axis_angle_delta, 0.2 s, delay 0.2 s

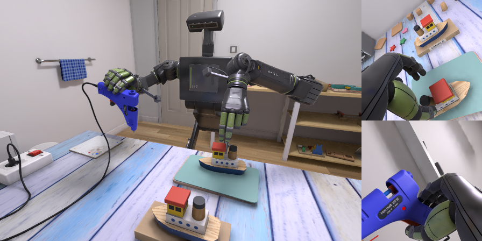R 613 -163 255, 94 -10 -33, 34 50 80, 40, tips 18 10 125, 21 63 125, 4 65 126, -13 68 122, -27 66 109. L 539 178 144, 3 -4 -100, -100 -7 -3, 58, tips 15 -10 125, 24 -84 126, 6 -83 126, -10 -41 64, -22 -39 59. Base. Camera 1061 222 370, -88 -32 -34, -34 94 0

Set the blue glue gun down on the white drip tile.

right position: -0.2 -4.6 -3.6; rotation: 0.19 0.97 -0.16 17.2; gripper: 2.5; thumb: -0.1 1.7 -0.2; index: 0.0 -0.7 -0.2; middle: 0.0 -0.5 -0.2; ring: 0.0 -0.3 -0.1; little: 0.0 0.0 0.0
left position: -1.1 6.1 0.5; rotation: 0.07 0.01 -1.00 17.3; thumb: 0.0 0.0 0.0; index: 0.0 0.0 0.0; middle: 0.0 0.0 -0.1; ring: 0.0 0.0 0.1; little: 0.0 0.0 0.0
base: 0.0 0.0 0.0
